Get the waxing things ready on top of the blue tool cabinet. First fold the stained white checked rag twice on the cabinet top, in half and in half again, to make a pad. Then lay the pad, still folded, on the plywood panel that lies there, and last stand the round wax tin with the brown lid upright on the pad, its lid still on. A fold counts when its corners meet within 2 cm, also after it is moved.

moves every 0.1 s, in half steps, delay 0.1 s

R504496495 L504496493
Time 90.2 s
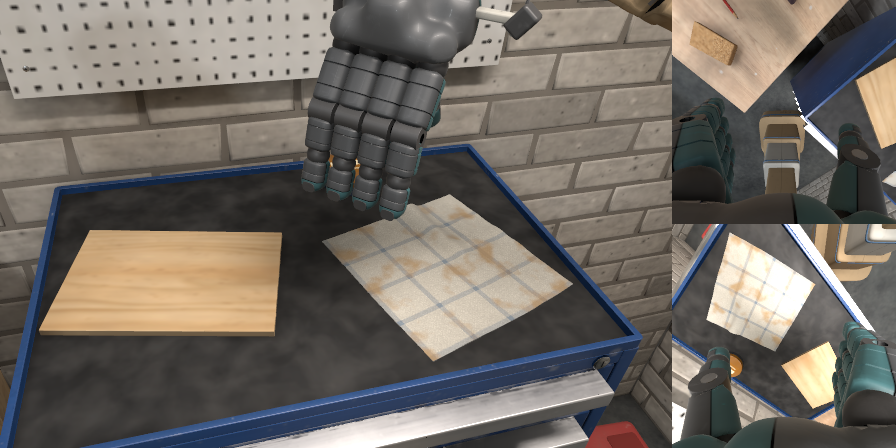C538 R516578379500600499450499414156t500404681i543593684m514593684r486593684l457593684e591539357 L408584308499600500550500586156t500597680i543407683m514407683r486407683l457407683e455536239

R508504488500492500500t500506500i500494500m500494500r500494500l500494500
R516516475500478500500t500511500i500489500m500489500r500489500l500489500
R520524468502470501500t500511500i500489500m500489500r500489500l500489500
R522524467502470501500t500510499i500489500m500489500r500489500l500489500
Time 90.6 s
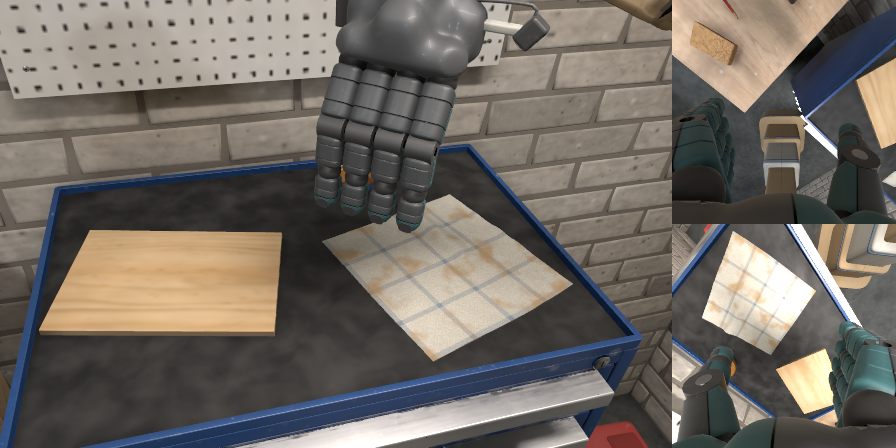C538 R518581376501600499460499409148t500411682i543585684m514585684r486585684l457585684e594539356 L408584308499600500550500586156t500597680i543407683m514407683r486407683l457407683e454535239

R522524467500470500500t500509499i500489500m500489500r500489500l500489500
R520524468500468500500t500509499i500490499m500490499r500490499l500490499
R520526468499468502500t500510499i500490499m500490499r500490499l500490499
R522524469499470502500t500510500i500489500m500489500r500489500l500489500
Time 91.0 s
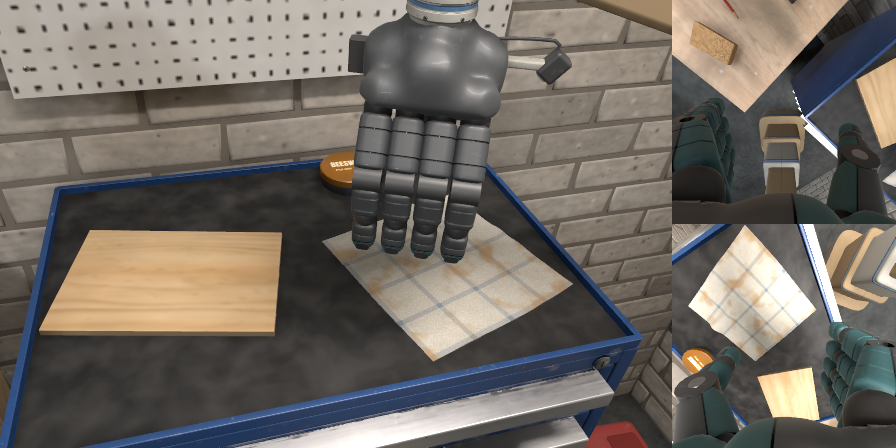C538 R522587369500600500483500401123t500422681i543571684m514571684r486571684l457571684e601538354 L409584308499600500550500586156t500597680i543407683m514407683r486407683l457407683e454535239

R522524467500470500500t500511500i500488500m500488500r500488500l500488500
R520526466500470500500t500511500i500488500m500488500r500488500l500488500
R520526468500470500500t500511500i500488500m500488500r500488500l500488500
R522524469500470500500t500511500i500488500m500488500r500488500l500488500
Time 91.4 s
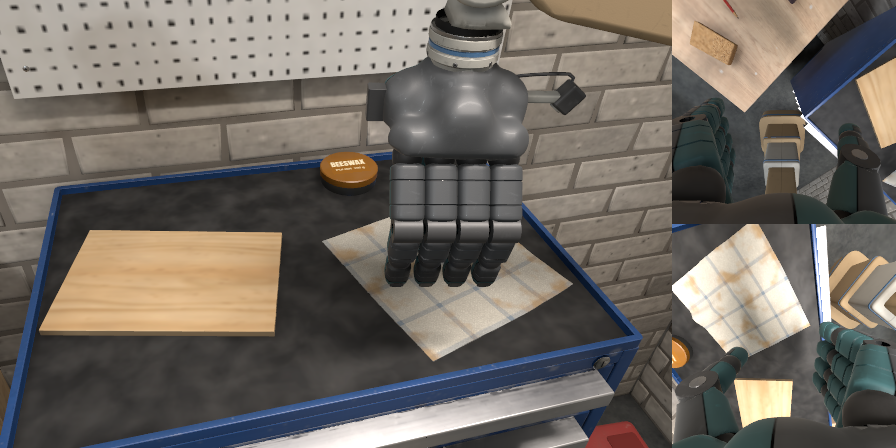C538 R527594362500600500506500400098t500433681i543558684m514558684r486558684l457558684e608537352 L409584308499600500551500586156t500597680i543407683m514407683r486407683l457407683e454535239

R522524467500470500500t500511500i500488500m500488500r500488500l500488500
R522524469500470500500t500511500i500488500m500488500r500488500l500488500
R522524469500468500500t500511500i500488500m500488500r500488500l500488500
R520524468500470500500t500511500i500488500m500488500r500488500l500488500
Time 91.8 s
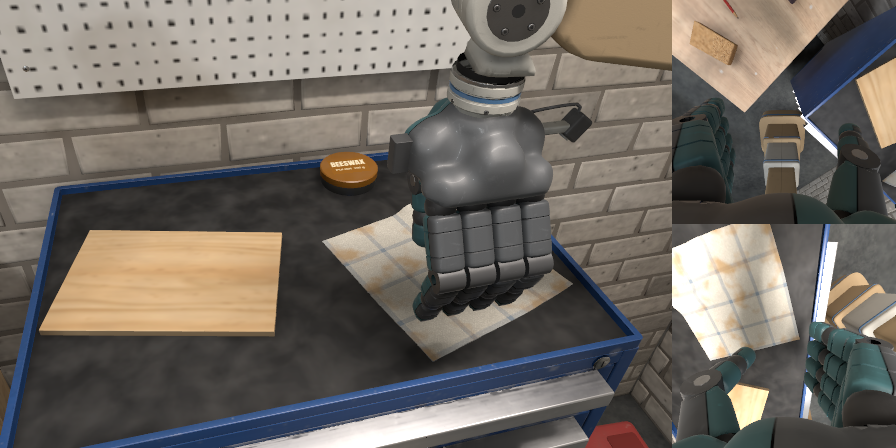C538 R531600356500600501530501405073t500445681i543543684m514543684r486543684l457543684e613538349 L409584308499600500551500586156t500597680i543407683m514407683r486407683l457407683e454535239

R520526466500470500500t500512500i500488500m500488500r500488500l500488500
R520526466500470500500t500512500i500488500m500488500r500488500l500488500
R517516476500478500500t500512500i500488500m500488500r500488500l500488500
R510504488500490500500t500513500i500495500m500495500r500495500l500495500
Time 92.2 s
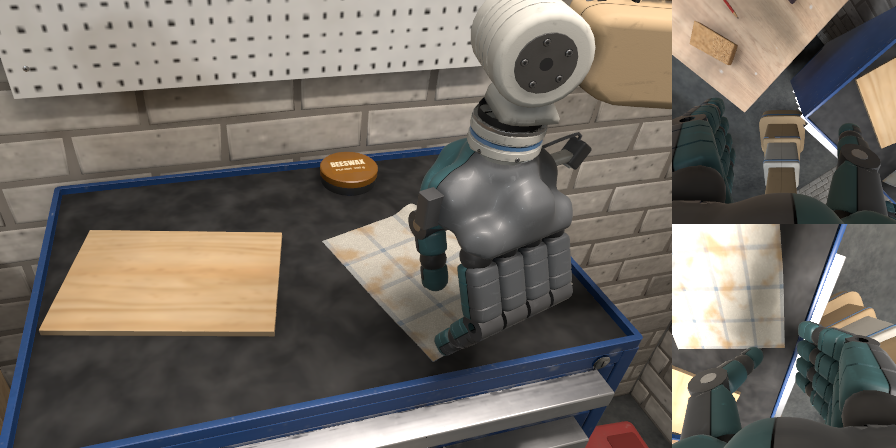C538 R535607349500600501551501414046t500457681i543529684m514529684r486529684l457529684e617541345 L409584308499600500551500586156t500597680i543407683m514407683r486407683l457407683e454535239

Rt500513500i500494500m500494500r500494500l500494500
Rt500513500i500496500m500496500r500496500l500496500
Rt500502499i500498500m500498500r500498500l500498500
Rt500510497i500494499m500494499r500494499l500494499
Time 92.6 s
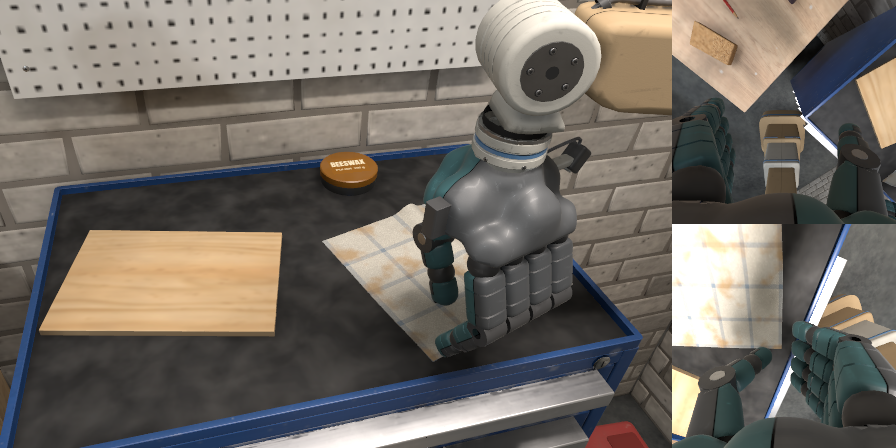C538 R535607349500600501553501415026t500470681i543522684m514522684r486522684l457522684e618541344 L408584308499600500551500586156t500597680i543407683m514407683r486407683l457407683e454535239

Rt500503500i500499500m500499500r500499500l500499500
R497508503t500505500
R492522512t500503501
R489530518500502500500t500506498i500498499m500498499r500498499l500498499
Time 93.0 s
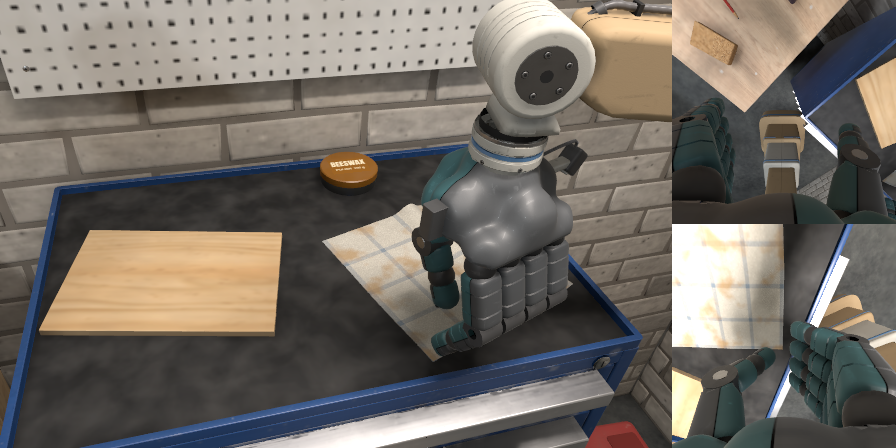C538 R535609350500600501553501415020t500474680i543520683m514520683r486520683l457520683e618543344 L409584307499600500550500586156t500597680i543407683m514407683r486407683l457407683e454535239

R486532519t500501500i500501500m500501500r500501500l500501500
R487532517502502501500t500501500i500501500m500501500r500501500l500501500
R489530516
R493520508
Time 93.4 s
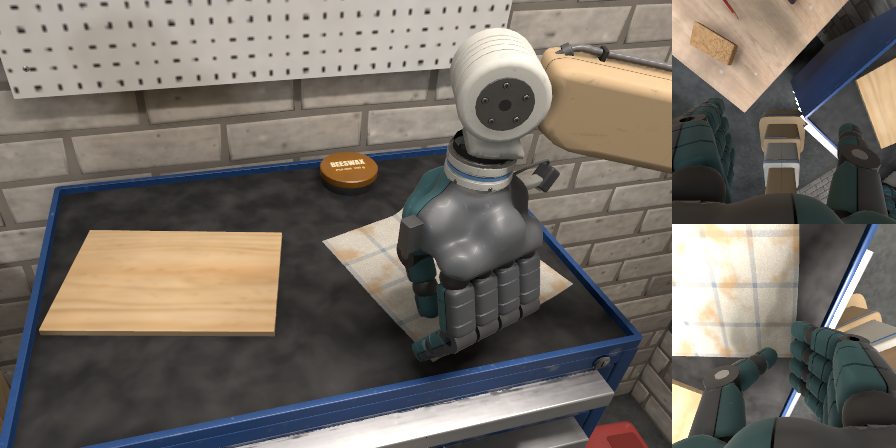C538 R531617354499600500552501415018t500476680i543520683m514520683r486520683l457520683e613557339 L408584308499600500550500586156t500597680i543407683m514407683r486407683l457407683e454535239

R498508501
R501500498
R503500497
hold
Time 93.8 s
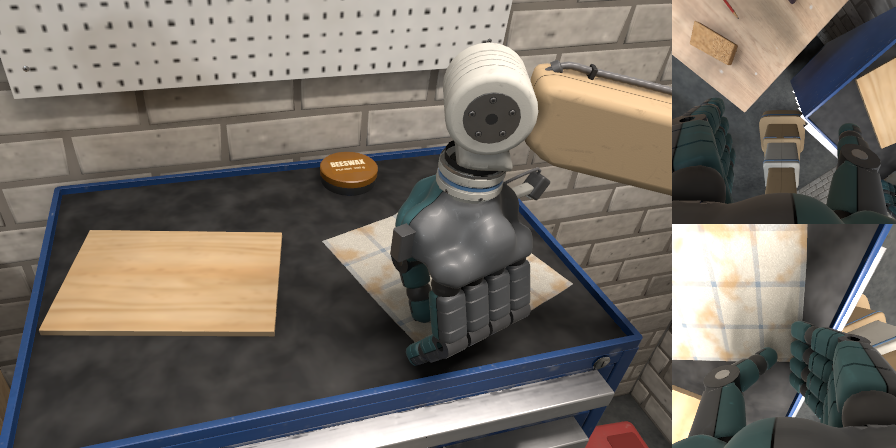C538 R531620355499600501552501415018t500476680i543520683m514520683r486520683l457520683e611562337 L409584308499600500550500586156t500597680i543407683m514407683r486407683l457407683e454535239

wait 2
R501496498
R501498498
R501500498
R501502496
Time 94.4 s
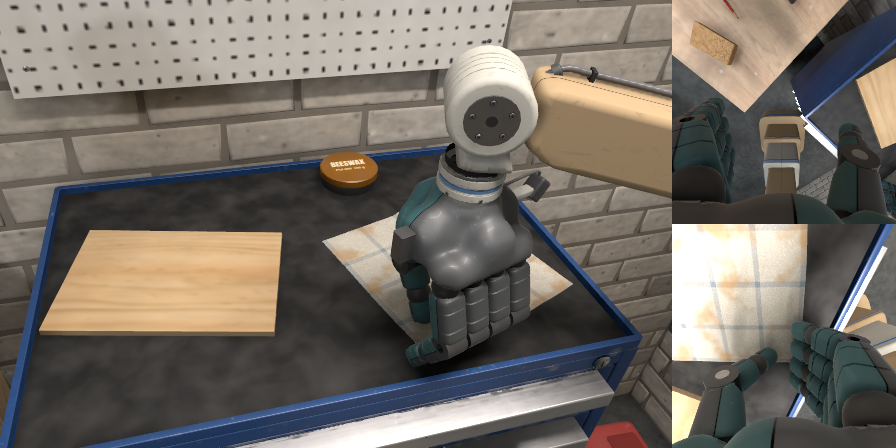C538 R531620355499600501552501415018t500476680i543520683m514520683r486520683l457520683e611563336 L409584308499600500551500586156t500597680i543407683m514407683r486407683l457407683e454535239

hold
R503498497
hold
hold
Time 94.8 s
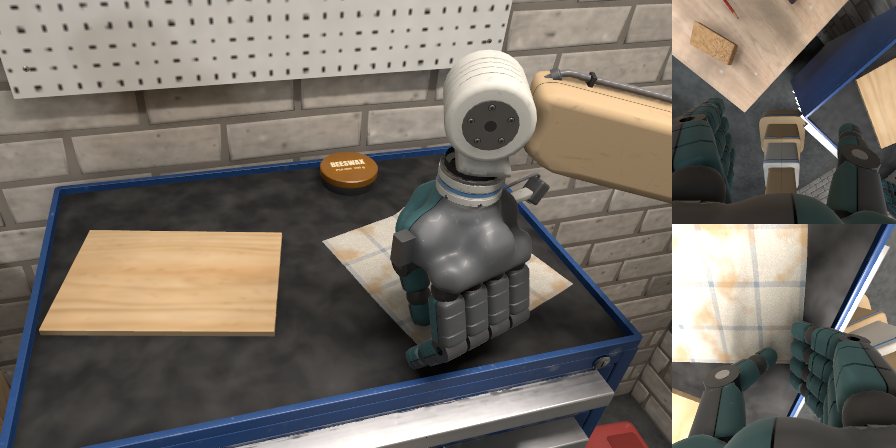C538 R531621355499600501552501415018t500476680i543520683m514520683r486520683l457520683e611563336 L409584308499600500551500586156t500597680i543407683m514407683r486407683l457407683e454535239

hold
R501498498
R501500498
R501502496
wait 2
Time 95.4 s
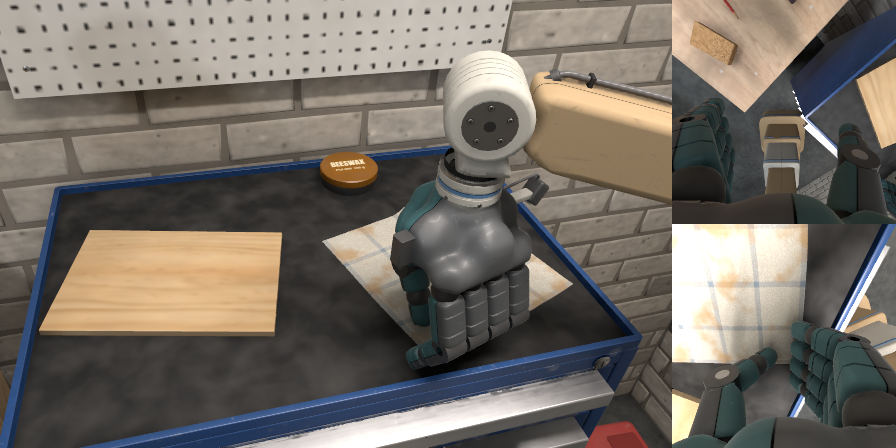C538 R531621355499600501552501415018t500476680i543520683m514520683r486520683l457520683e611564335 L409584308499600500550500586156t500597680i543407683m514407683r486407683l457407683e454535239

Ri500499501m500499501r500499501l500499501
Rt500504500i500496500m500496500r500496500l500496500
R502500499498502499500
Ri500495500m500495500r500495500l500495500
Rt500504500i500496500m500496500r500496500l500496500
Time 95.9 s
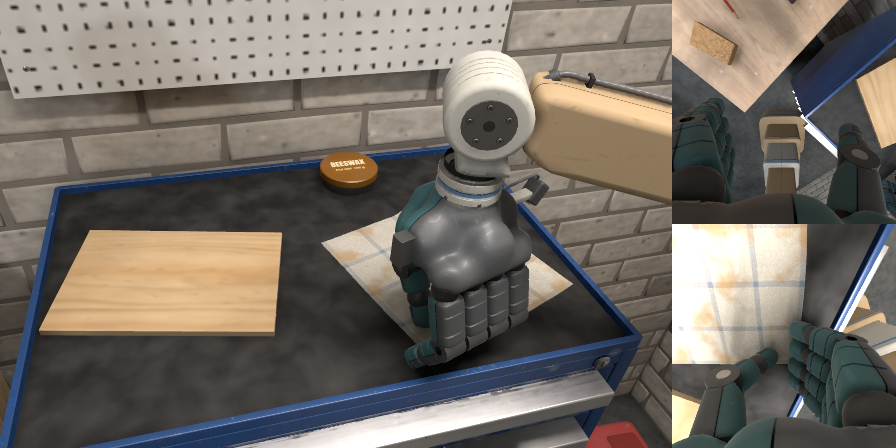C538 R531621355500600500552500414013t500478680i543517683m514517683r486517683l457517683e611564336 L409584308499600500551500586156t500597680i543407683m514407683r486407683l457407683e454535239

Ri500496500m500496500r500496500l500496500
Rt500504500i500496500m500496500r500496500l500496500
Ri500496500m500496500r500496500l500496500
R501502496t500503500i500496500m500496500r500496500l500496500
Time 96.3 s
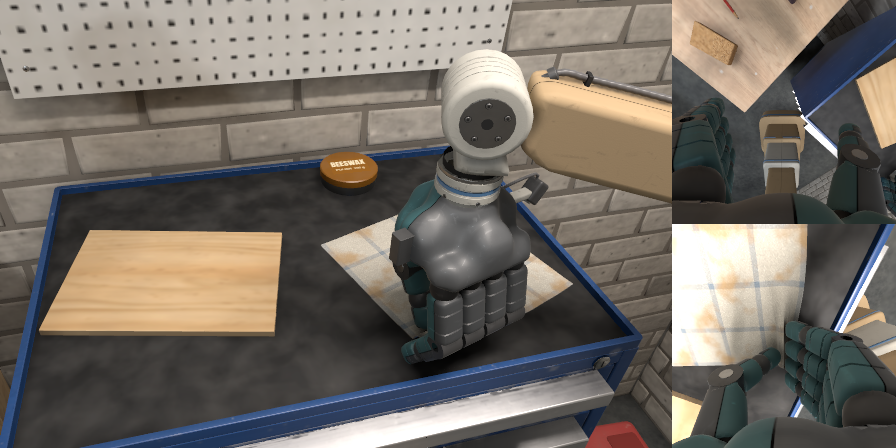C538 R531621356500600500551500414004t500482680i543512683m514512683r486512683l457512683e611564336 L409584308499600500550500586156t500597680i543407683m514407683r486407683l457407683e454535239

Rt500503501i500496501m500496501r500496501l500496501
R501500496t500503501i500496501m500496501r500496501l500496501
Rt500503500i500496500m500496500r500496500l500496500
Rt500504500i500496500m500496500r500496500l500496500
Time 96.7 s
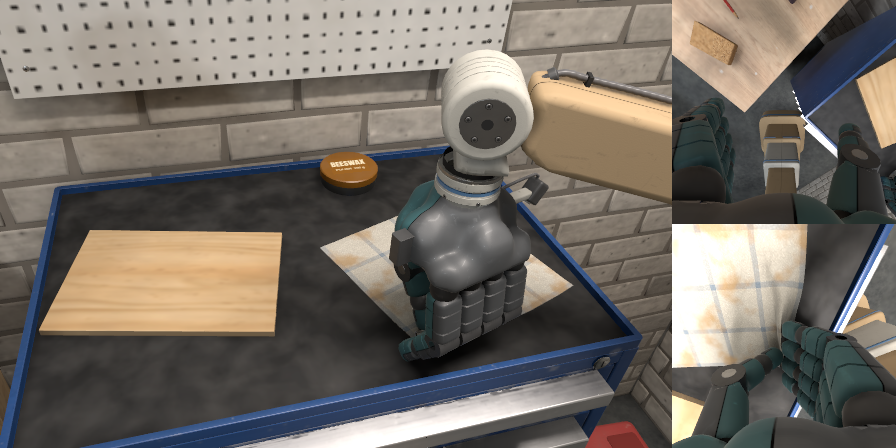C538 R531621355500600500551500414000t500485680i543507684m514507684r486507684l457507684e611564336 L409584308499600500551500586156t500597680i543407683m514407683r486407683l457407683e454535239

R502502499t500501500i500499500m500499500r500499500l500499500
Rt500505498i500498499m500498499r500498499l500498499
Rt500509497i500496498m500496498r500496498l500496498
R500498500t500510496i500495498m500495498r500495498l500495498
R492476514500498500500
